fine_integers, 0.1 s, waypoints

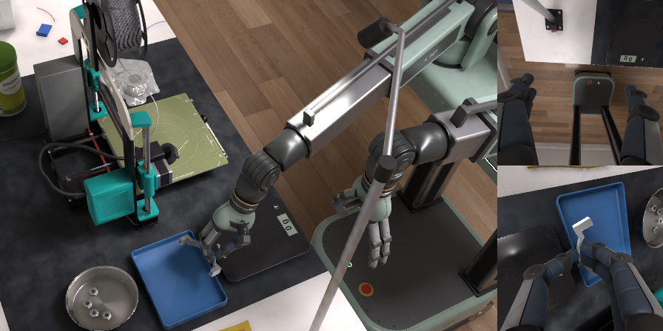R 760 18 74, 41 9 -91, 90 -24 38, 0, tips 0 -10 145, 12 7 146, -12 7 146. L 535 174 252, 0 0 -100, 0 -100 0, 126, tips 0 75 145, 12 -74 147, -12 -74 147. Camera 1144 634 1309, -36 -51 -78, -88 46 10
76006,1765,7386,22616,18133,5728,0,0,-967,14468,1151,686,14640,-1151,739,14634,53499,17415,25211,-31409,8,-45,12610,0,7515,14544,1152,-7409,14653,-1151,-7409,14653

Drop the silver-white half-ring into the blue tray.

79828,2448,7393,23513,15735,7035,0,0,462,13743,1152,-445,14063,-1152,-426,14052,53564,17350,25208,-31407,8,-47,12610,0,7516,14544,1151,-7410,14652,-1151,-7410,14652
